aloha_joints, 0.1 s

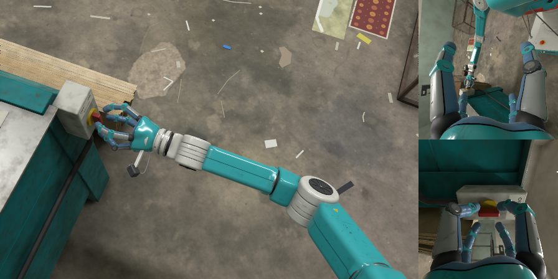R joints 44 49 -6 75 30 -8 63, 762 -474 624, 100 5 -1, 4 -71 71, 43, tips 0 -28 123, 29 0 123, 0 29 123, -29 0 123. L joints 113 49 -38 81 -45 90 -142, 462 39 936, -35 -73 -59, -81 55 -20, 126, tips 0 73 123, 73 0 123, 0 -73 123, -73 0 123. Torso joints 77. Camera 452 -153 1508, 8 -39 -92, -92 -37 8
[1.979, 0.848, -0.664, 1.416, -0.779, 1.575, -2.480, 1.00, 0.000, 0.073, 0.123, 0.073, 0.000, 0.123, 0.000, -0.073, 0.123, -0.073, 0.000, 0.123, 0.767, 0.864, -0.099, 1.315, 0.525, -0.140, 1.100, 0.34, 0.000, -0.028, 0.123, 0.029, 0.000, 0.123, 0.000, 0.029, 0.123, -0.029, 0.000, 0.123, 0.077]

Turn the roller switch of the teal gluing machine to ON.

[1.979, 0.847, -0.664, 1.415, -0.779, 1.575, -2.480, 1.00, 0.000, 0.073, 0.123, 0.073, 0.000, 0.123, 0.000, -0.073, 0.123, -0.073, 0.000, 0.123, 0.807, 0.869, -0.132, 1.268, 0.539, -0.124, 1.099, 0.29, 0.000, -0.024, 0.123, 0.025, 0.000, 0.123, 0.000, 0.025, 0.123, -0.025, 0.000, 0.123, 0.077]
